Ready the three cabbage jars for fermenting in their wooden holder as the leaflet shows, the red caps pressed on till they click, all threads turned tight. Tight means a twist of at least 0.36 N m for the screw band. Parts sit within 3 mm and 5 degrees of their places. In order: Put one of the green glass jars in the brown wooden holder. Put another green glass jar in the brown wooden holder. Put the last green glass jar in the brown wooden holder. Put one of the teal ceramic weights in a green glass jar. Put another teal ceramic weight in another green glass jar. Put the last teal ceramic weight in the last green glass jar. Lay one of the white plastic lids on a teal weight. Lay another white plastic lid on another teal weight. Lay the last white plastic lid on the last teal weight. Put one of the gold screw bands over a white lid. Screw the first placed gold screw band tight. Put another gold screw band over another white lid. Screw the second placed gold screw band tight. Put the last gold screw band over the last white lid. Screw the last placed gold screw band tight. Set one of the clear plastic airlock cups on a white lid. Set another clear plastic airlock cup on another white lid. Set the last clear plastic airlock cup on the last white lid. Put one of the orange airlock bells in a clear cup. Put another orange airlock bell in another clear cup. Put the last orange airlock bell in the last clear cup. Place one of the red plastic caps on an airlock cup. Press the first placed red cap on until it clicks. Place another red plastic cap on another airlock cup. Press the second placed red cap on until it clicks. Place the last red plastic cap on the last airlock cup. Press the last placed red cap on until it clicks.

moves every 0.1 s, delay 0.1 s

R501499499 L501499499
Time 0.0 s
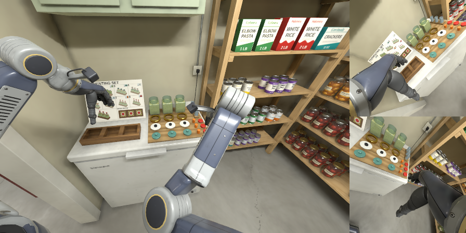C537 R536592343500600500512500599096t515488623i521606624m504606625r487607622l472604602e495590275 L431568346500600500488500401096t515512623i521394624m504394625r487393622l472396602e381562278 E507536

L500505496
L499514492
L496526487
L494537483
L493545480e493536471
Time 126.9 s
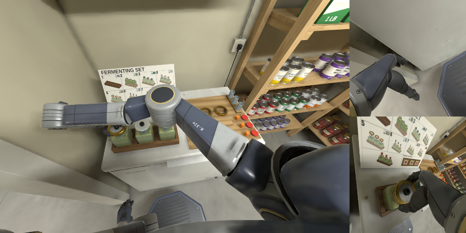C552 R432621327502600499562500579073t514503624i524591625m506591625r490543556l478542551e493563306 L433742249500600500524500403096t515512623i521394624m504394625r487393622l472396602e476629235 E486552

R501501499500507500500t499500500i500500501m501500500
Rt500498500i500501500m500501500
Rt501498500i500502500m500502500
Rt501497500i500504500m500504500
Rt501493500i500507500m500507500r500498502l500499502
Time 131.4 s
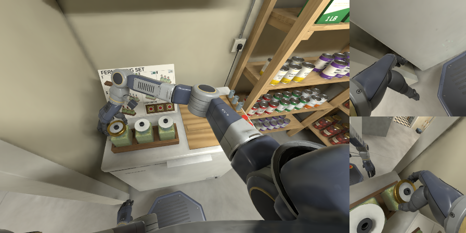C552 R432622327499600501418500443073t515504625i524592626m506592625r490541560l479540554e523575324 L433742249500600500524500403096t515512623i521394624m504394625r487393622l472396602e476629235 E486552

R501500499500541500500t502534496i499484500m500481498r500501498l500501498
R501500499500540500500t502531497i499485500m500482498
R501500499500539500500t502530497i498486500m500483498r499501498l500501499
R500500499500538500500r499501499e501487502
R500500499500539500500t501531497
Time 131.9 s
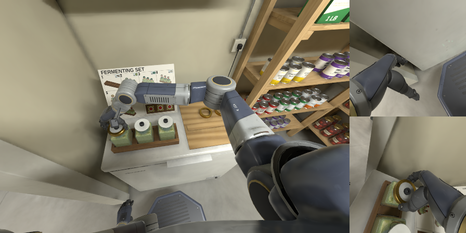C552 R432622327500600502401500514073t516504625i524593626m506592625r490542557l478541551e536570328 L433742249500600500524500403096t515512623i521394624m504394625r487393622l472396602e476628235 E486552

R500500499500540500500r500501499
R500500499500543500500t501530497
R500500500500548500500e465495491
R500500500500552500500
R500500500500553500500e452499481
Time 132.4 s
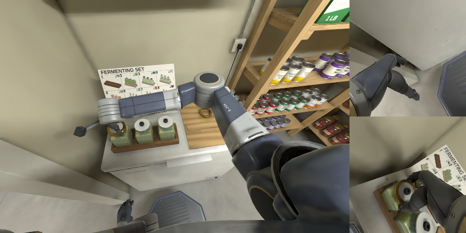C552 R432622327501600501442500582073t516504625i524592626m506592625r490543556l478542551e525566326 L433742249500600500524500403096t515512623i521394624m504394625r487393622l472396602e476629235 E486552

R500500500500554500500
R500500500500554500500e453502472
R500500500500551499500t501529498i499487501m500485499
R501500500500546499500
R502500499500539500500
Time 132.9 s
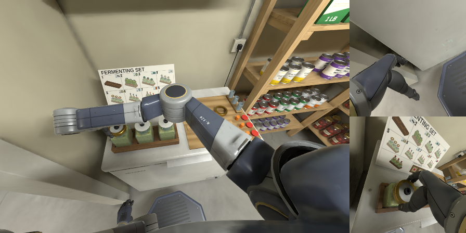C552 R432622327502600500536500593073t514503625i524592626m506592625r490543556l478542551e501567313 L433743249500600500524500403096t515512623i521394624m504394625r487393622l472396602e476629235 E486552

R502500499500530500500t503532497i499486500m500483498
R502500499500520500500t501520499i499492500m500490499
R502499499500509500500t500503500i500499500m500498500
Rt500499500i500501500m500501500
Rt500498500i500502500m500502500
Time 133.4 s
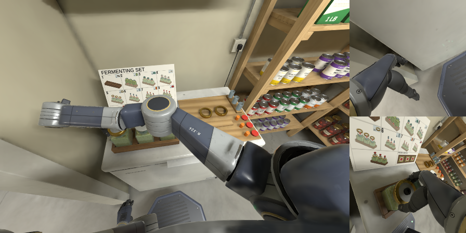C552 R432622327502600499570499572076t515502624i524593626m506592625r490543556l478542551e490568302 L433743249500600500524500403096t515512623i521394624m504394625r487393622l472396602e477629235 E486552

Rt500497500i500504500m500504500
Rt500495500i500506500m500506500r500499501l500499501
Rt500495500r500497503l500500503
R501500499i499501500r500498506l500499503
Ri499500500l501498506
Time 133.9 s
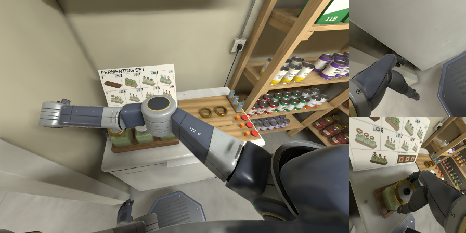C552 R432622327502600499569499572089t515495624i524599626m506599625r490540558l478541553e490568302 L433742249500600500524500403096t515512623i521394624m504394625r487393622l472396602e476629235 E486552

Rr500500503
Rr500500502l500500503
Rr500500502l500500502
Rr500500502
Rr500500502
Rr500500502
R502499500
hold
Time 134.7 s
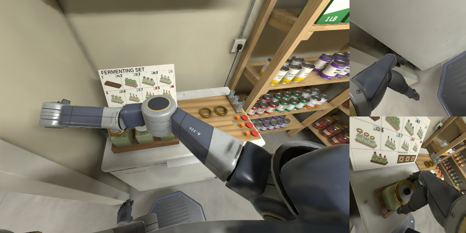C552 R432622327502600499569499572090t515494624i524599626m506599625r490540566l478539559e490568302 L433742249500600500524500403096t515512623i521394624m504394625r487393622l472396602e476629235 E486552

hold
hold
R502499499500491500500
R502499499500481500500e515497518
R502499500500472500500
R501499500500464500500
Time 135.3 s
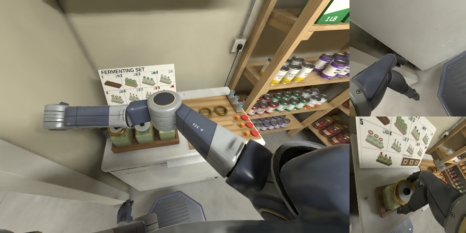C552 R432622327502600500554499584090t515494624i524599626m506599625r490540566l478539559e493568306 L433742249500600500524500403096t515512623i521394624m504394625r487393622l472396602e477629235 E486552

R501500499500456500500e535497529
R502500499499450500500
R502499499499448500500e548495529
R502499499500448501500
R501499499500448501500e549499520
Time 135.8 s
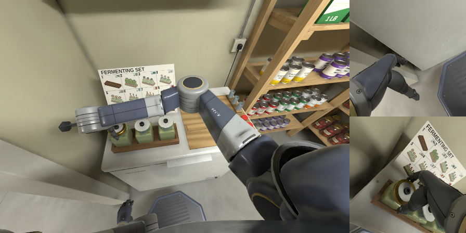C552 R432622327502600501468500595090t515494624i523599626m506599625r490540566l478539559e513566321 L433742249500600500524500403096t515512623i521394624m504394625r487393622l472396602e476629235 E486552

R501499499499448501500
R500498500499453501500e534502509
R500498500500459501500e526497506
R500499500500461501500
R500499501499462500500
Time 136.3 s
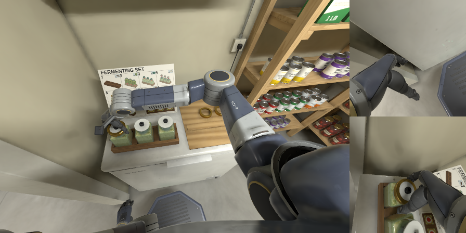C552 R433622327501600503406500535090t515494624i523599626m506599625r490540566l478539559e534565328 L433742249500600500524500403096t515512623i521394624m504394625r487393622l472396602e476628235 E486552

R499498501499463500500
R499499500500462501500
R500500499500460501500e484514495
R501500499500460500500
R500499499500460500500
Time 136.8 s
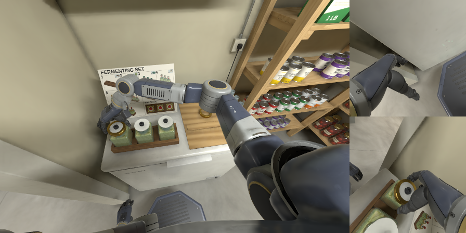C552 R432622327499600501407500463090t515494624i523599626m506599625r490540566l478539559e533574327 L433742249500600500524500403096t515512623i521394624m504394625r487393622l472396602e476629235 E486552

R500500499500460500500
R500499499500467501500
R500499499500476501500t500504500i500498500m500497500
R501499499501486500500t500511500i500489500m500489500
Rt500510501i500496500m500495500r500500499
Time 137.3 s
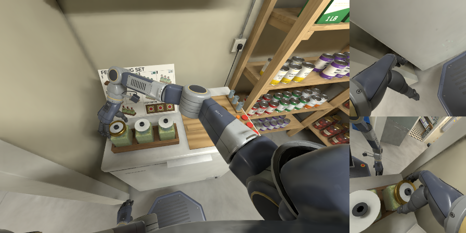C552 R432622327498600500443499418085t515497624i523597626m506597625r490540566l478539559e516574321 L433742249500600500524500403096t515512623i521394624m504394625r487393622l472396602e476629235 E486552

Rt500501500i500501500r500501500
Rt500512501i500496501m500494500
Rt501529498i499486500m500485498r500500498l501500498
Rt503545492i499477499m499476496r500500497
Rt503545491m499476496r500500497l501500497
R501499499500501500500i499478499m500476496r500500497
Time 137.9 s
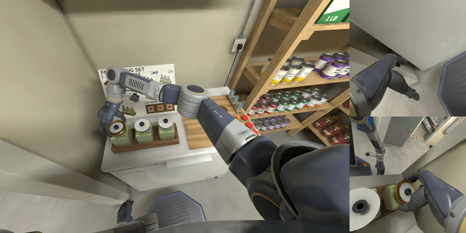C552 R432622327498600501445500417073t514504625i524592626m506592625r490540563l479539557e514573320 L433742249500600500524500403096t515512623i521394624m504394625r487393622l472396602e476629235 E486552

R501499499500508500500t503541493i498480500m500478497r500500497l500500498e509499505
R501499499500516500500t503536495i498482500m500480498r500500497l500500498
R501500499500526500500t503532496i498485500m500483498r500500497l500501498
R501500500500534500500t503527498i499487500m500485499l500501498
R501500500500539500500t502526498r500501497l500501498e535499511
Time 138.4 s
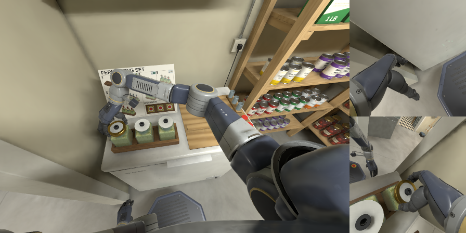C552 R432622327499600501423500437073t515504625i524592626m506592625r490540559l479540554e522574324 L433742249500600500524500403096t515512623i521394624m504394625r487393622l472396602e476629235 E486552

R501500500500541500500t502525498i499487500l500501498
R502500499500541500500i499488501m500485499
R502500500500540500500t501524499m500486499r499501499l500501499
R502500500500538500500t501523499
R501500500501537500500t501524498i498487500m500484498r500502499
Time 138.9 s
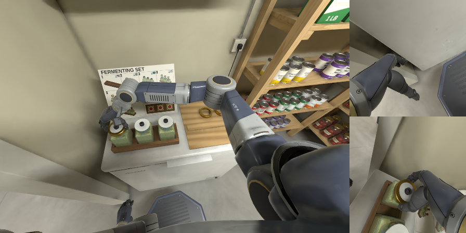C552 R432622327500600501400499507074t516504625i524593626m507593625r490542557l478542551e536570328 L433742249500600500524500403096t515512623i521394624m504394625r487393622l472396602e476628235 E486552

R501500500501538499500t501528497i498485500m499483498
R502500500500539499500t501530497i498484500m499482498
R502500500500544499500t501529497i498485500m500483498
R502500500500549499500t501528497
R501500500500551500500t500527498i499486501m500484499e456497485
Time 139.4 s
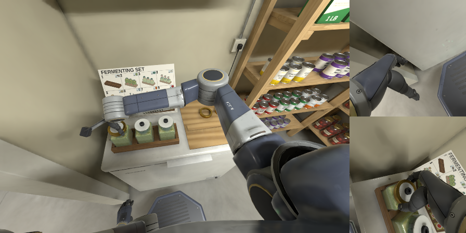C552 R432622327501600501433500574073t516504625i524592626m506592625r490543556l478542551e528564327 L433742249500600500524500403096t515512623i521394624m504394625r487393622l472396602e477628235 E486552

R501500500500551500500t500526498m500485499
R502500500500551499500t499525499i498488501
R502500500500549499500t499525498i498488500m500486499e455504473
R502500499500544499500t500528498i498488500
R503499499500539500500t500532497i498486500m499484498
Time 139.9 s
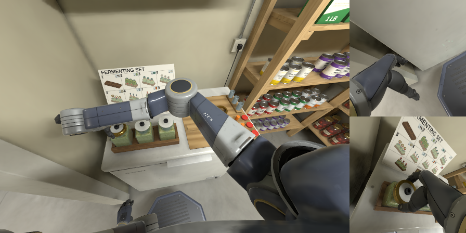C552 R432623327502600500520500598074t516503625i524591626m507592625r490543556l478542551e505565316 L433742249500600500524500403096t515512623i521394624m504394625r487393622l472396602e477629235 E486552

R503499499500532500500
R503499499500526499500t501531497
R503499499500521500500t505530497
R503499499500516500500t508529498i497487500m499484498
R503499499500509500500t511529498
